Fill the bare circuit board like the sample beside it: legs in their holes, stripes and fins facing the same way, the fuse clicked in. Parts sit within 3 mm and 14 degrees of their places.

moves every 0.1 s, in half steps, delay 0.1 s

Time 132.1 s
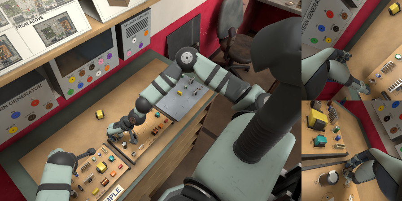C551 R466713368498600501400498508009t512527604i520547605m505549605r491536547e536619394 L427685326500600501576500434081t513510603i518411604m503411605r489410602e459607249

R502496501t501489501i500515500m500512500
R502490501t501489500i499513500m500511500r501499504
R503480499t500494500r501499504
R505472503m501503500r500499504e510486507
R515470520500498500500i500501500e521486521
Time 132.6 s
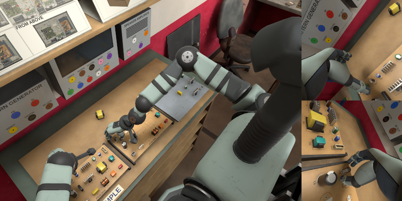C551 R465711368498600501400498508038t513514604i520564605m505564605r492534552e537617394 L427685326500600501576500434081t513510603i518411604m503411605r489410602e459607249

R527474542500496500500r500500502
R541482567500492500500
R551490587498488499500
R560496598498488499500
R561498603500488500500
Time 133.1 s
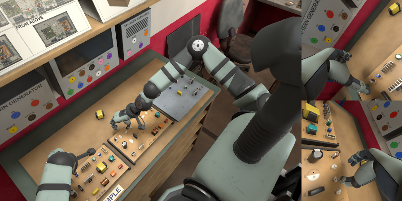C551 R473706381498600500400498503039t512513604i520565605m506565605r492534555e548612405 L427685326500600501576500434081t513510603i518411604m503411605r489410602e459607249

R561498603500488500500e579508552
R562498606501486498500
R562500606501486498500
R562498606500488500500
R562498606500488500500
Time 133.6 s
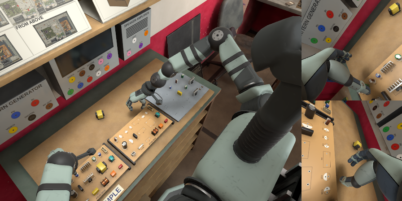C551 R490706409499600500400499491039t512513604i520565605m506565605r492534555e570613417 L427685326500600501576500435081t513510603i518411604m503411605r489410602e459607249

R562500606501488498500
R561500603501488498500
R561498603501488498500
R561498605501486498500
R560500602501486498500
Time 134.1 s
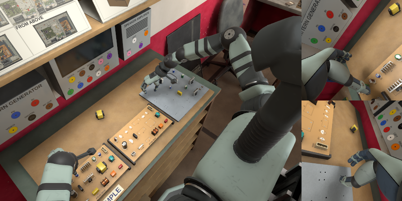C551 R507706438500600500402500479039t512513604i520565605m506565605r492534555e583615422 L427685327500600501576500434081t513510603i518411604m503411605r489410602e459607249

R556502591501488498500
R549504579500492500500
R538506558500494500500
R525506536500496500500
R512502517501498498500
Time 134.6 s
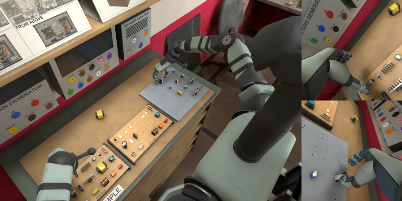C551 R521707461501600500405501470039t512513604i520565605m506565605r492534555e584623424 L427685327500600500576500434081t513510603i518411604m503411605r489410602e459607249

hold
R499498497500500500500
hold
hold
hold
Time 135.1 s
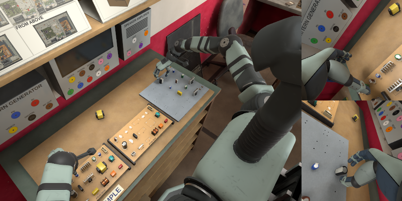C551 R522708464501600500405501469039t512513604i520565605m506565605r492534555e583625424 L427685327500600500576500435081t513510603i518411604m503411605r489410602e459607249

hold
hold
R500498496
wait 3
R503510499500502500500t500503500i500497500m500497500
R503520499t500507500i500494500m500493500
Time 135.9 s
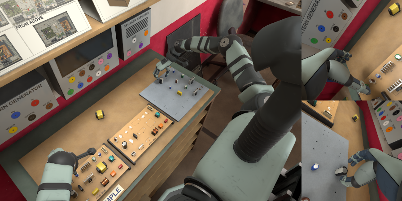C551 R522708463501600500405501469039t512513604i520565605m506565605r492534555e583625424 L427685327500600500576500434081t513510603i518411604m503411605r489410602e459607249

R503524499t500510500i500491500m500490500
R501522498i500492500m500495500
R501516498t501504499i500498499m500498499
R501508498t500498500i500499500m500499500
Rt500501500i500497500m500496500
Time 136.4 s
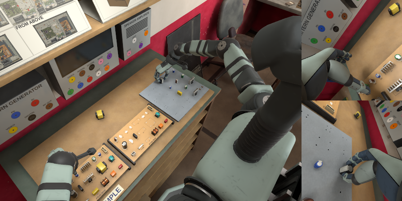C551 R522713464501600500405501470020t512523604i520556605m506557605r492534555e582629424 L427685327500600500576500434081t513510603i518411604m503411605r489410602e459607249

Rt500502501i500497501
Ri500497500
Rt500502500i500499500
Rt501509497i499496498m499496498r500500499
R501496498t502516494i499492497m499492496r500500497
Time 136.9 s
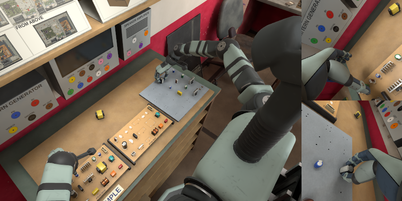C551 R522714464501600500405501470018t513523605i520554605m506554605r492534555e582630424 L427685327500600500576500434081t513510603i518411604m503411605r489410602e459607249

R501484498t502518494i499491497m499491496
R502468496i499491497
R499456484499496502500r500500498
R491450467499488502500t501517494r500500498
R479456439500472500500r500500498
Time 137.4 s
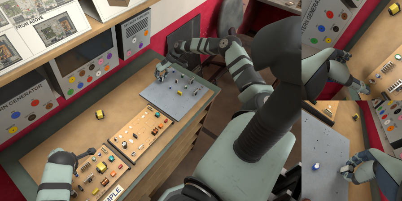C551 R521708462501600500405501468015t513525604i520553605m505552604r492534552e584625424 L427685327500600500576500434081t513510603i518411604m503411605r489410602e459607249

R466466410500458500500e481464489
R458480393500450500500r500500498e473472487
R456490388500448500500e459478484
R456496383499448502500e445478480
R458498384497448501500r500501498e438484477
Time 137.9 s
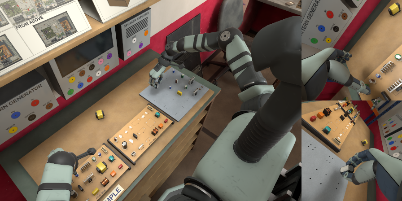C551 R512701439501600500424500435015t513526604i520553605m504552604r492534549e578615421 L427685327500600500576500435081t513510603i518411604m503411605r489410602e459607249

R460500385498446499500e435490473
R459500387500448500500
R457498386499448502500
R459498387497448501500i498491497r500501499
R457500386498446499500
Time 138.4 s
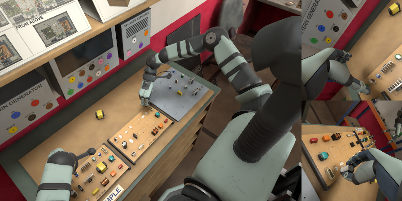C551 R500701408500600499464499407015t513526604i520553605m504552604r492535547e561611413 L427685326500600500576500435081t513510603i518411604m503411605r489410602e459607249

R457500386498446499500
R458500389497448501500
R460502390497450501500
R465510403500456500500
R471520417500462500500
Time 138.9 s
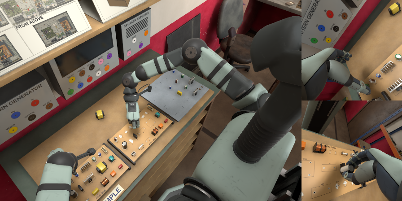C551 R487701378502600497513497401015t513526604i519553605m504552604r492536546e540613397 L427685326500600501576500435081t513510603i518411604m503411605r489410602e459607249

R483528452499476502500
R495530482
R503520499t500517494
hold
R504498500500500500500
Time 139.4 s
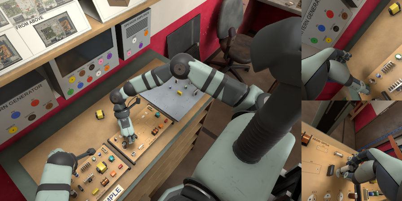C551 R482708366502600498531497405015t512526604i519553605m504552604r492536546e532620388 L427685326500600501576500434081t513510603i518411604m503411605r489410602e459607249

hold
R502498501
R501502503500502500500
R500504504500504500500
R503506504
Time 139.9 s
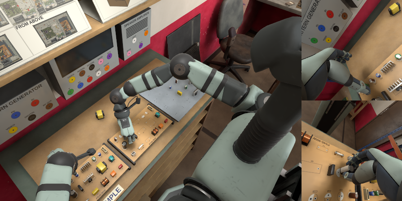C551 R482708366502600498531497405015t512526604i519553605m504553605r492536546e531621388 L427685326500600501576500435081t513510603i518411604m503411605r489410602e459607249

R504506502
R503504499
R503502499
R503502499
hold
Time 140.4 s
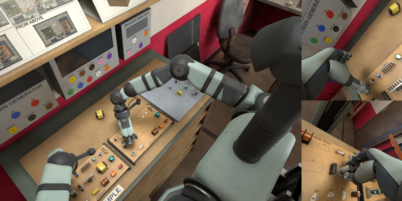C551 R482710367502600498529497404015t512526604i519553605m504553605r492536546e531622388 L427685326500600501576500434081t513510603i518411604m503411605r489410602e459607249

R504500500
R504500502
hold
R502500501
R503500499
R503502499
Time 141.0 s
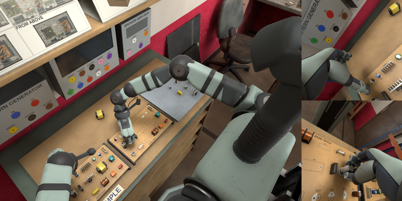C551 R482710367502600498529497404015t511526604i519553605m504553605r492536546e531622388 L427685326500600501576500434081t513510603i518411604m503411605r489410602e459607249

R504504500
R504504500
hold
hold
hold
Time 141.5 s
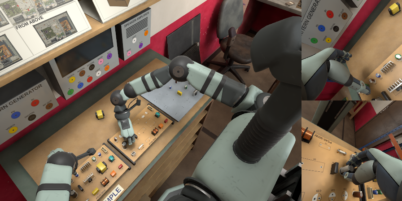C551 R482711367502600498529497404015t511526604i519553605m504553605r492536546e531623388 L427685326500600501576500434081t513510603i518411604m503411605r489410602e459607249

hold
hold
R504498502
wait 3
Rt501509498i500495499m500496499
R504496500t501500500i500499500m500499500
Rt500499500i500501500m500501500
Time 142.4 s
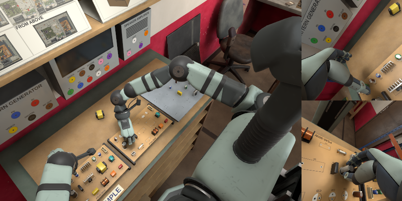C551 R482711367502600498529497404015t511526604i519553605m504553605r492536546e531623388 L427685326500600501576500434081t513510603i518411604m503411605r489410602e459607249

hold
Rt500500499i500501500m500501500
Ri500501500m500501500
R502496501t500495500i500505500m500506500
R502492501t500494501i500506500m500507500r500499504
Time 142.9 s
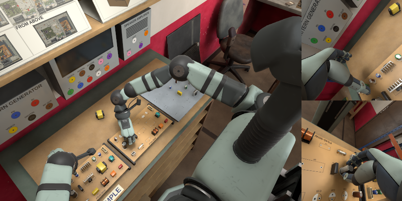C551 R482711367502600498529497404019t511523603i519555605m504555605r492536546e531623388 L427685326500600501576500434081t513510603i518411604m503411605r489410602e459607249

R504480500t501495501r500497505
R506470501m501502500r500498506
R509460504500502500500r500499505
R515458514500506500500r500500504
R538470541500516500500
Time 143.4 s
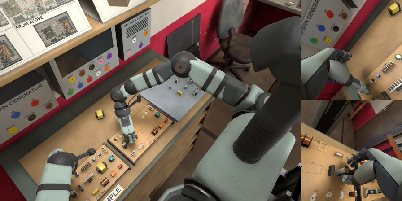C551 R483705367502600498529497404031t512518604i519561605m505561605r492533553e533618389 L427685326500600501576500434081t513510603i518411604m503411605r489410602e459607249

R560486569502526501500
R575496585501532503500e570468567
R579498589499536502500
R579498589500536500500
R577498588501534498500
